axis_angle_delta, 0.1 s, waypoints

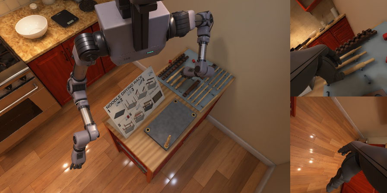R 299 -495 46, -40 -46 -79, 91 -8 -41, 96, tips 15 -12 123, 26 105 124, 5 106 125, -16 106 122, -40 102 103. L 14 394 79, -13 -4 -99, 85 51 -13, 26, tips 15 -26 124, 22 -67 125, 5 -67 125, -11 -40 66, -27 -38 59. Base. Camera 688 -205 1204, -47 19 -86, 36 93 0

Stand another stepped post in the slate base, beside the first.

right position: 0.0 0.0 0.0
left position: -1.0 0.6 -0.4; rotation: -0.29 -0.09 -0.95 4.7; gripper: 2.6; thumb: 0.0 0.0 0.1; index: 0.1 -0.1 0.0; middle: 0.0 0.0 0.0; ring: 0.0 0.0 -0.1; little: 0.0 0.0 -0.1
base: 0.0 0.1 0.0
